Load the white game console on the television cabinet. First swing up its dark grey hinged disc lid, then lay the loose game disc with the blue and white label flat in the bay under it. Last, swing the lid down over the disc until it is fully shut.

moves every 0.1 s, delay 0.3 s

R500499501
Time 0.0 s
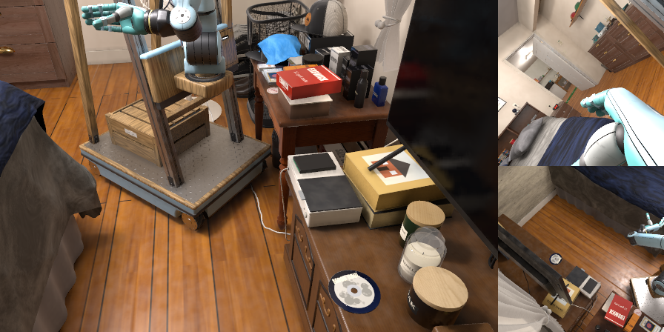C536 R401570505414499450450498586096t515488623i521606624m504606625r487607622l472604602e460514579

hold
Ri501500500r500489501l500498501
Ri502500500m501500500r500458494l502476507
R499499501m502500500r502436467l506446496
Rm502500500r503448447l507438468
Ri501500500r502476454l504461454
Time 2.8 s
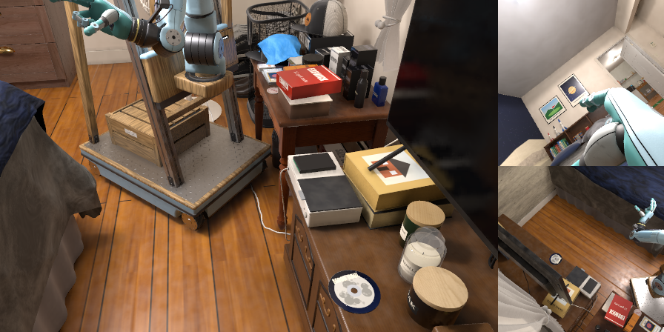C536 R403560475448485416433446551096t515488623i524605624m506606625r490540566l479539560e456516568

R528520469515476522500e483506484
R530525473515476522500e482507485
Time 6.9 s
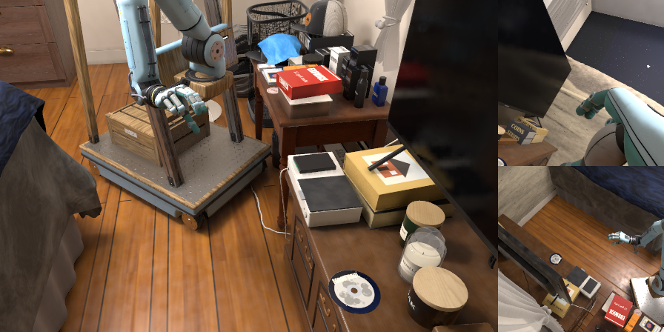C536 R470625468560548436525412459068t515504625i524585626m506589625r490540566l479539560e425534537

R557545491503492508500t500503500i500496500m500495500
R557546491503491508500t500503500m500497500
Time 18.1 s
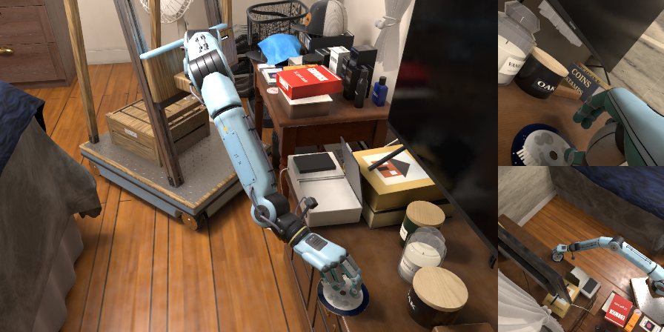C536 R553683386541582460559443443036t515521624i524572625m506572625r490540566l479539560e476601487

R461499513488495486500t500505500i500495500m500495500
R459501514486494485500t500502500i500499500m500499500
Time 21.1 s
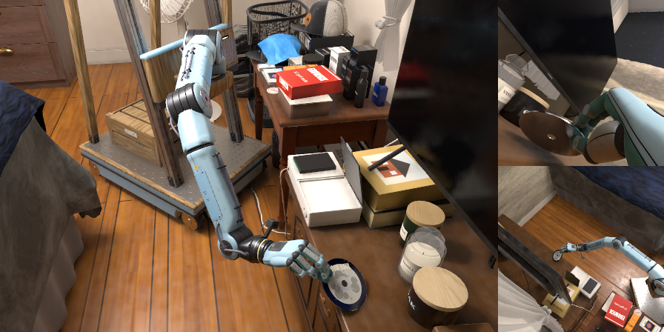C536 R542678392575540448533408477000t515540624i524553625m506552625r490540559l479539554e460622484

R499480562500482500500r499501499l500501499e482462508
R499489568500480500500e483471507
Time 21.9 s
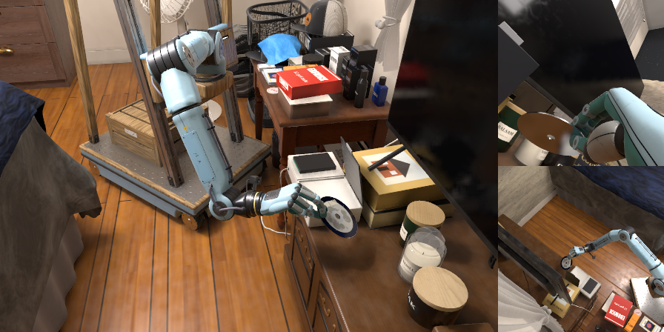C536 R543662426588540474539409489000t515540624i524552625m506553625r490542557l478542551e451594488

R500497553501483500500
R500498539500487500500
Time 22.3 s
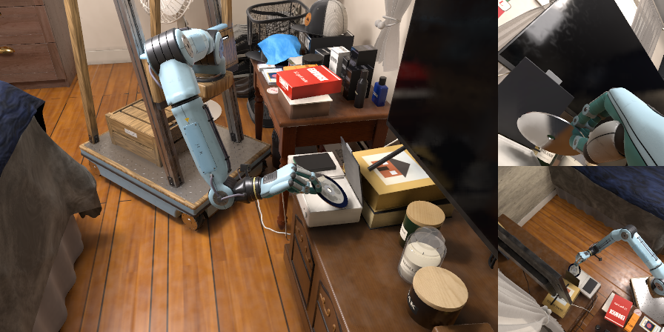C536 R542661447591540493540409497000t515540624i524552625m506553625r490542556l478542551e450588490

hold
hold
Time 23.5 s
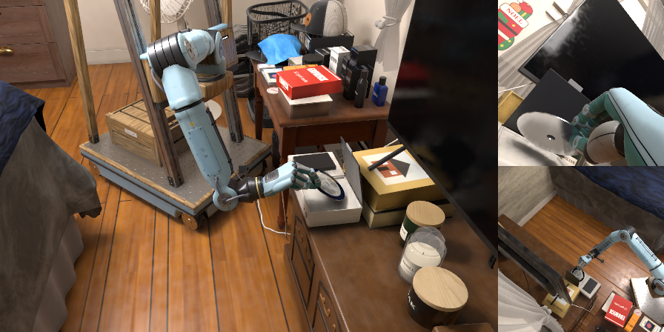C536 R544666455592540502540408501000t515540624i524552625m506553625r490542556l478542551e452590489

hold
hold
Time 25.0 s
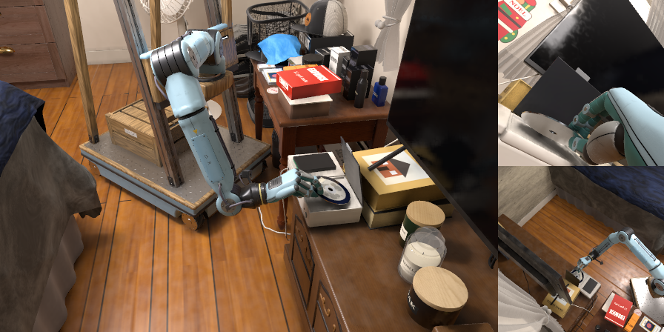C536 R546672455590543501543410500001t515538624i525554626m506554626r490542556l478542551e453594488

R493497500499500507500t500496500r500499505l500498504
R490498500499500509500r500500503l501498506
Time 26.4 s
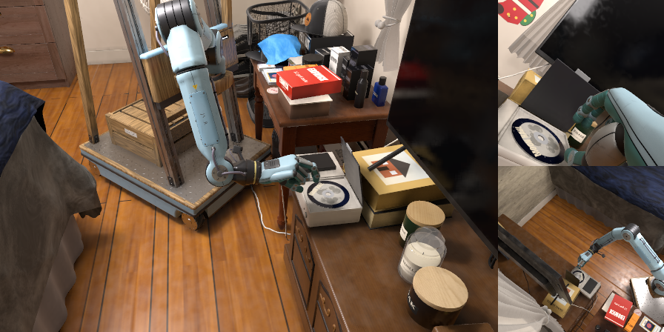C536 R538663454572569503569428503036t515521624i524572626m506572625r490540566l479539560e458570497

R508485505500499502500
R517471509500498505500
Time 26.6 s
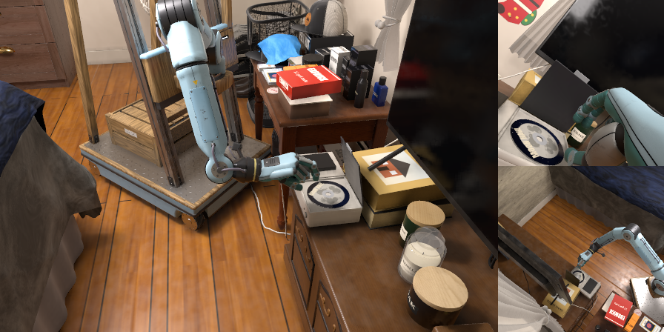C536 R538662454571570504570429503036t515522624i524572626m506573625r490540566l479539560e458568497

R527455514499497508500
R533447517499497510500e523452534
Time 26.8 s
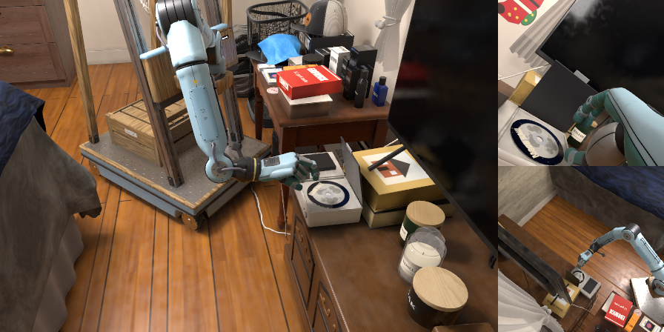C536 R538662454571570504570429503036t515522624i524572626m506573625r490540566l479539560e458568497

R539444518499498511500e525453537
R545448518499498510500
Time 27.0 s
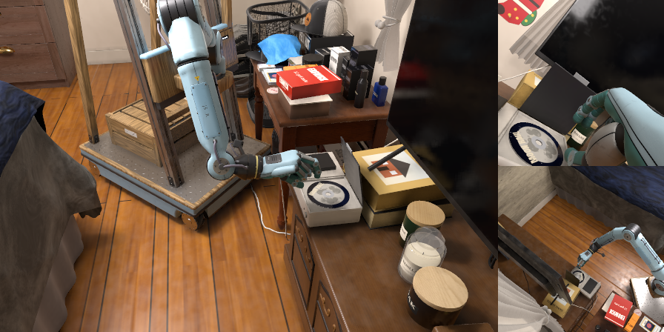C536 R539659455570572504572430504036t515522624i524572626m506573625r490540566l479539560e459565499

R549464515499498508500
R549484512499499505500
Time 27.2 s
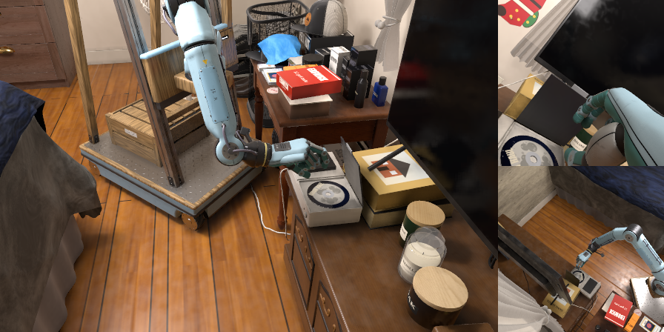C536 R544651457566575505575434505036t515522624i524572626m506573625r490540566l479539560e463558504

R538506508
R524519505
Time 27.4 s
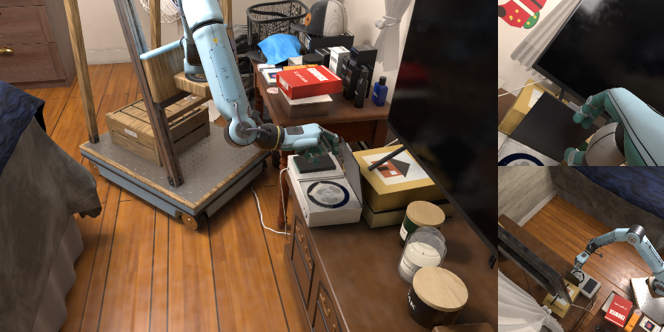C536 R551643460561579506579439507036t515522624i524572626m506573625r490540566l479539560e467551510

R511519502
hold
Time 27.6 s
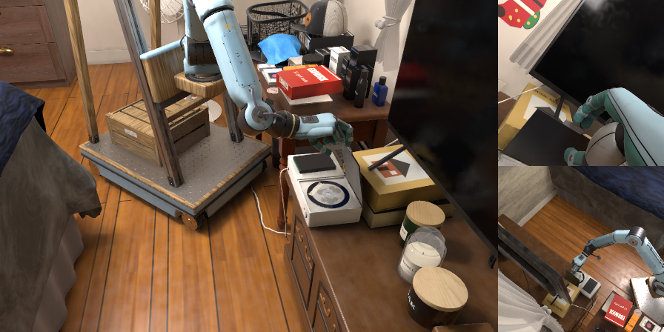C536 R558639462558581506581442508036t515522624i524572626m506573625r490540566l479539560e472548513

hold
hold
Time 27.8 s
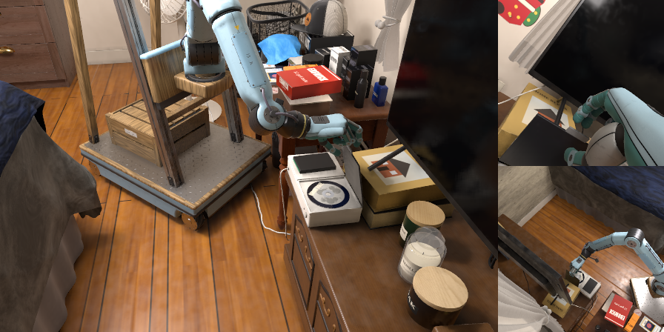C536 R563642463557582506581443508036t515522624i524572626m506573625r490540566l479539560e475550512

hold
hold
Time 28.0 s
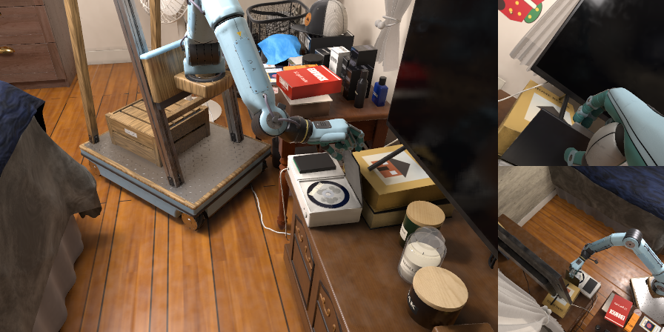C536 R565644463557582506581442508036t515522624i524572626m506573625r490540566l479539560e475552511

R499498501
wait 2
R499499501
hold
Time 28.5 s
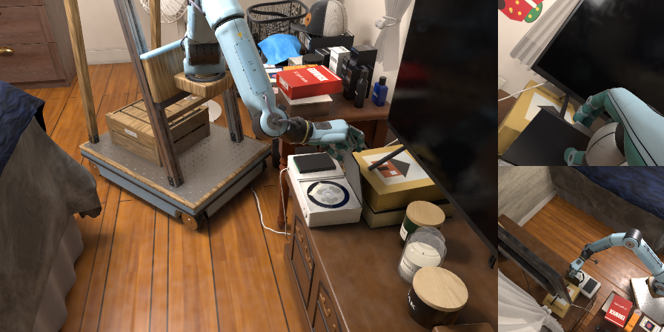C536 R565645463557582506581442508036t515522624i524572626m506573625r490540566l479539560e475552510

hold
R486503499
R472508497
R457515495500500499500
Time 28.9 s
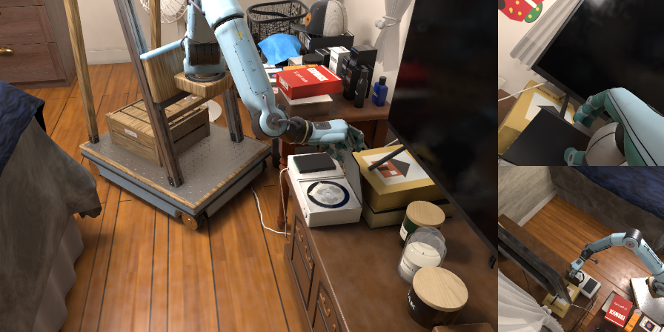C536 R564645463557582505581442508036t515522624i524572626m506573625r490540566l479539560e475552510

R450522494500500497500
R448529494500500494500e469521480
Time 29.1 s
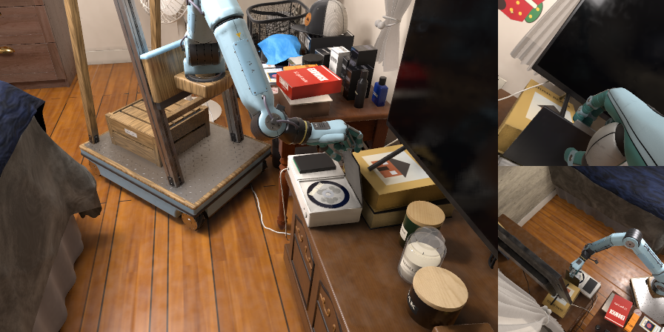C536 R563645463557582505581442508036t515522624i524572626m506573625r490540566l479539560e475552510

R451536494501500492500e467530475
R457541495501500491500e469538472
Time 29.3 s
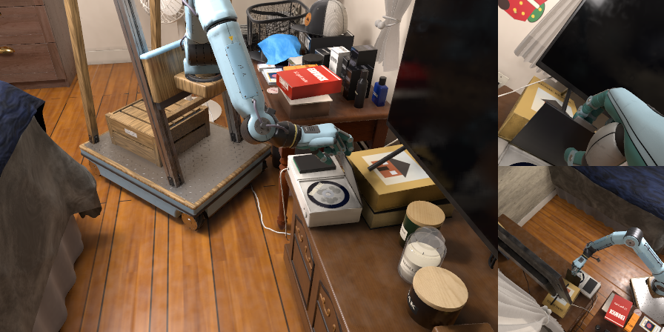C536 R556648462558581505581442508036t515522624i524572626m506573625r490540566l479539560e472552510

R464544496501500491500e473542473
R472542497501500492500
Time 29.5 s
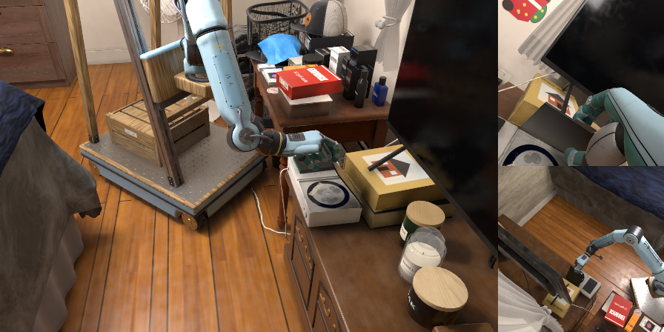C536 R548653461560580505579439508036t515522624i524572626m506573625r490540566l479539560e468555507

R480538498500500494500
R486533499500500496500
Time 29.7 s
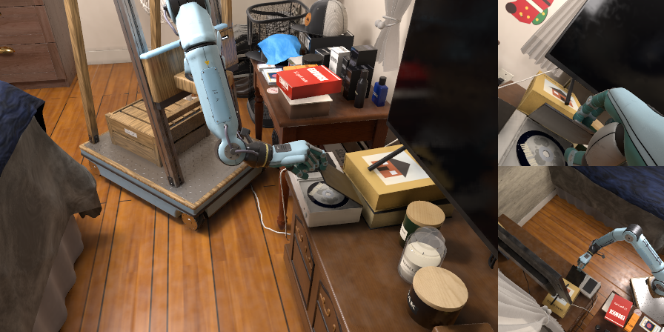C536 R541659460564576506576435507036t515522624i524572626m506573625r490540566l479539560e463560503

R490530500500500497500
R493525500
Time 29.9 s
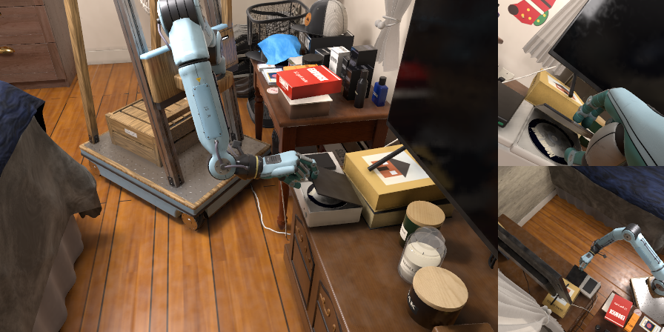C536 R537666459568573506573432507036t515522624i524572626m506573625r490540566l479539560e459567498

R496520500
R498515500
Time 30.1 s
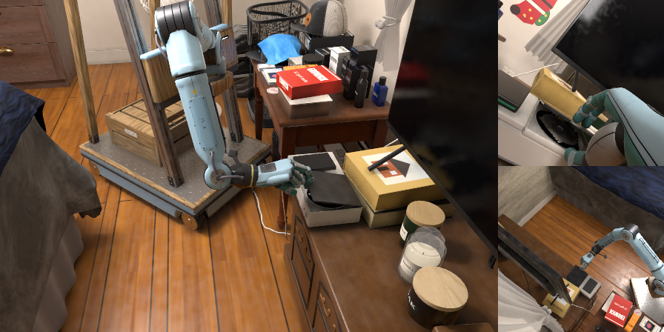C536 R535671459569572506571430507036t515522624i524572626m506573625r490540566l479539560e457572495

R498512501
R499509501
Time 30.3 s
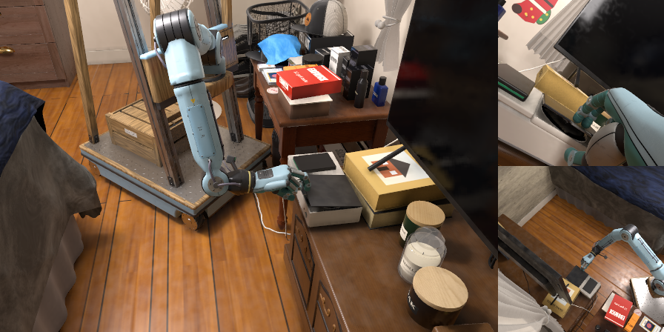C536 R534676459570571506571430507036t515522624i524572626m506573625r490540566l479539560e456577493

hold
hold
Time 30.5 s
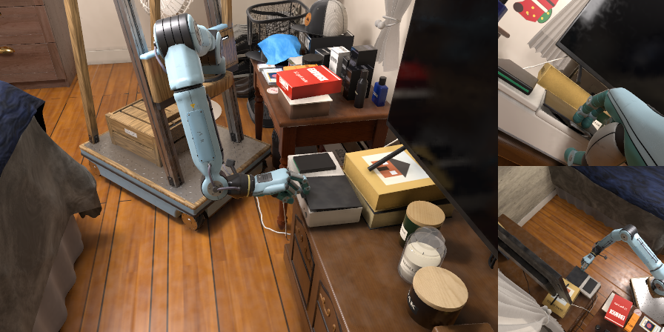C536 R533678459570571506571429507036t515522624i524572626m506573625r490540566l479539560e456579492

hold
R496484500500500502500t500498500i500501499m500500501
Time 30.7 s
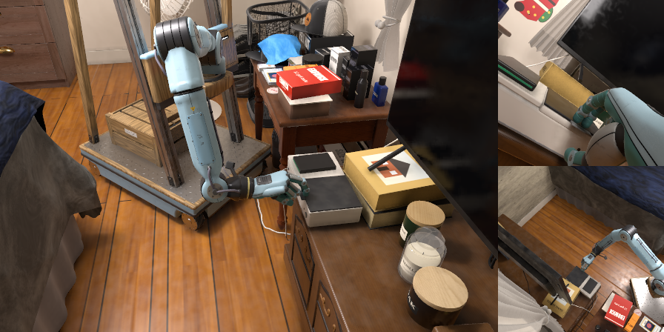C536 R533680459570571506570429507036t515522624i524573626m506573625r490540566l479539560e456581492

R489467499500501504500t500494500i500505499m500504500
R475452498499504507500t500491500i500509500m500508500e490449525
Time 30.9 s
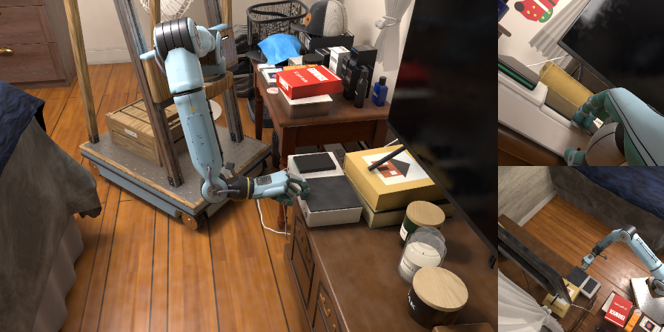C536 R533680459571571506570429507037t515522624i524573626m506574625r490540566l479539560e456581492

R463449498499506510500t500489500i500511500m500511500e486442531
R460455498499507510500t500488500i500511500m500511500
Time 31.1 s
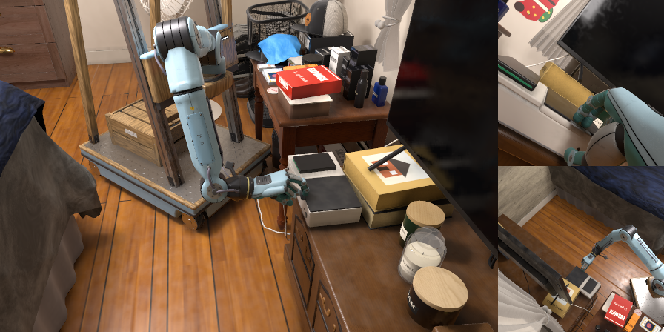C536 R532679459570571507571430507038t515521624i524573625m506574625r490540566l479539560e456581492

R464463498500506509500t500491500i500508500m500508500
R476476499
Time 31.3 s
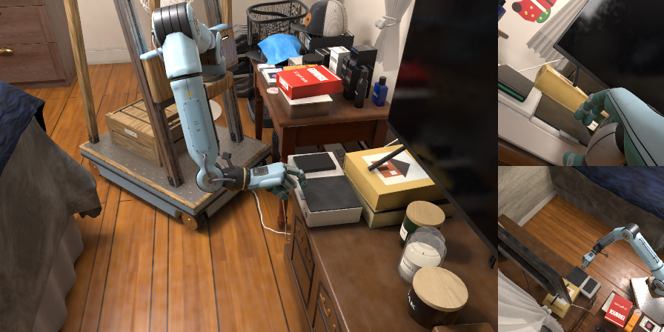C536 R528671458567574505574433505049t515515624i524580625m506579625r490540566l479539560e455573495

R487487500500502503500m500502500
hold
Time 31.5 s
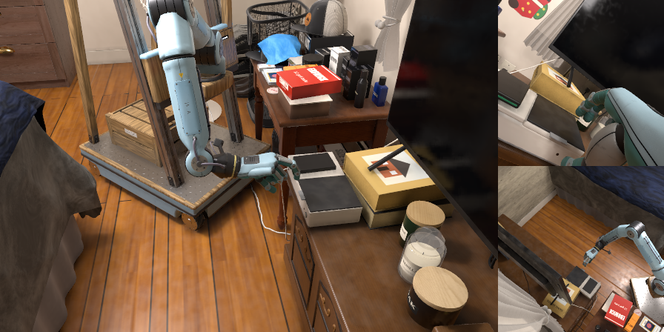C536 R522664457563578502578437503063t515508624i524586625m506586625r490540566l479539560e453564500

hold
hold
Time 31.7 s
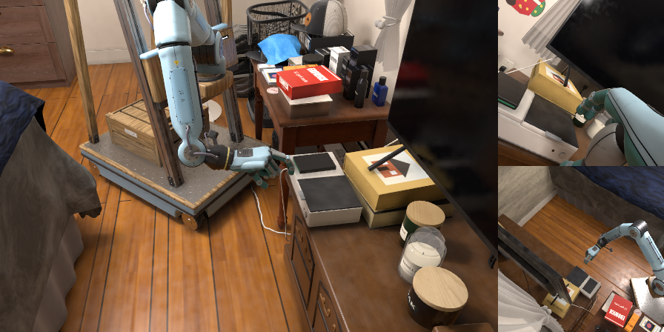C536 R518660457561580501580439501069t515505624i524589625m506589625r490540566l479539560e452558504

hold
hold
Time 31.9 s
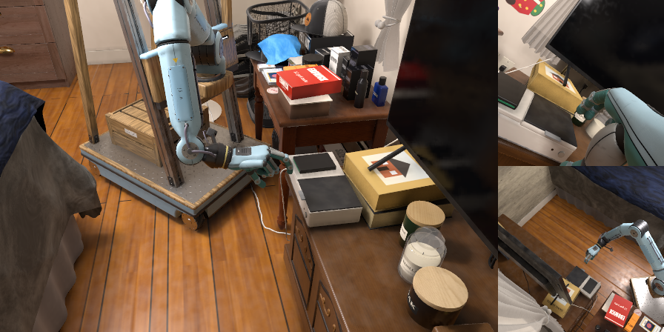C536 R517660457560580500580440501069t515505624i524589625m506589625r490540566l479539560e451557505

hold
R501498501
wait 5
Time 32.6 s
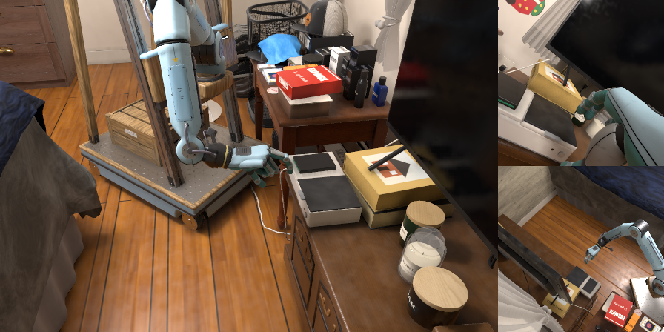C536 R517660457560580500580440501069t515505624i524589625m506589625r490540566l479539560e451557505

hold
hold
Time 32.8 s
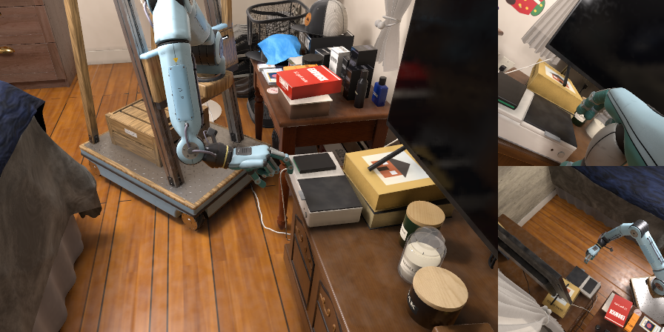C536 R517660457560580500580440501069t515505624i524589625m506589625r490540566l479539560e451557505

hold
hold
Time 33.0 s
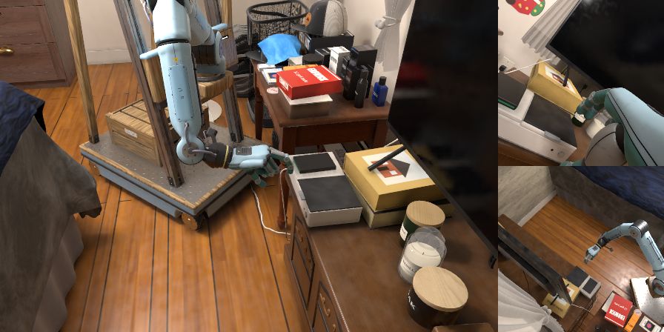C536 R517660457560580500580440501069t515505624i524589625m506589625r490540566l479539560e451557505

hold
hold
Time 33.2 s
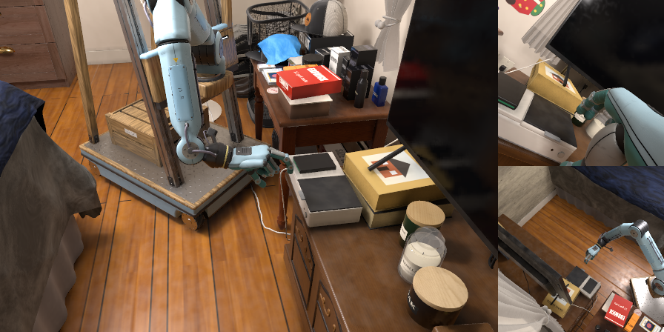C536 R517660457560580500580440501069t515505624i524589625m506589625r490540566l479539560e451557505

hold
hold
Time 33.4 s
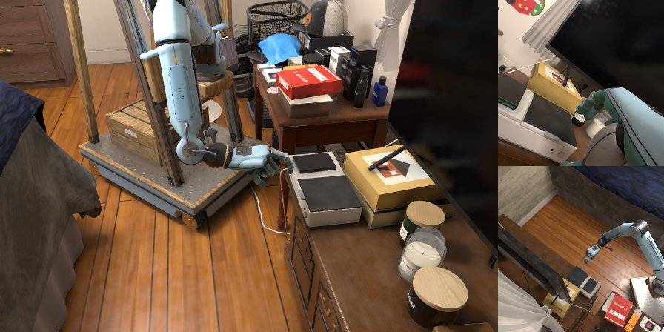C536 R517660457560580500580440501069t515505624i524589625m506589625r490540566l479539560e451557505

done
